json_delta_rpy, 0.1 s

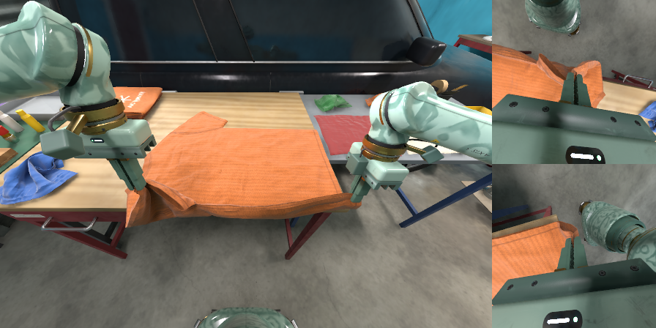R 405 -269 895, -23 0 -97, -97 1 23, 3. L 382 215 984, -21 0 -98, 1 100 -1, 4. Base. Head 0 49. Camera 198 0 1250, 66 0 -75, 0 -100 0

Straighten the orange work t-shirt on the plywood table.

{"right": {"position": {"x": 5.3, "y": -1.2, "z": 0.2}, "rotation": {"roll": 0.0, "pitch": 0.8, "yaw": 0.0}, "grip": 0.04}, "left": {"position": {"x": 10.4, "y": 0.2, "z": 0.4}, "rotation": {"roll": 0.0, "pitch": -0.6, "yaw": 0.0}, "grip": 0.04}}
